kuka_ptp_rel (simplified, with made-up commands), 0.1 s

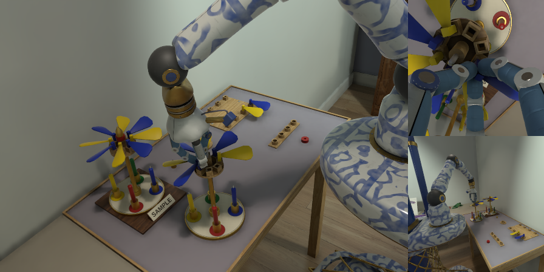R joints -54 35 0 89 -7 64 -39, 367 368 220, 2 -17 -98, -11 98 -17, 5, tips 0 -7 146, 11 5 147, -12 5 146. Torso joints 561. Base. Camera -152 776 761, 62 -52 -59, -69 -71 -10

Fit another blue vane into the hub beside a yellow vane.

PTP_REL {A1 -0.27, A2 0.40, A3 -0.07, A4 -0.76, A5 -0.16, A6 0.70, A7 0.39}
GRIP(11.0)
SET_thumb({thumb_x 0.0, thumb_y -3.0, thumb_z 0.0})
SET_index({index_x 2.0, index_y 1.2, index_z 0.0})
SET_middle({middle_x -2.0, middle_y 1.7, middle_z 0.0})
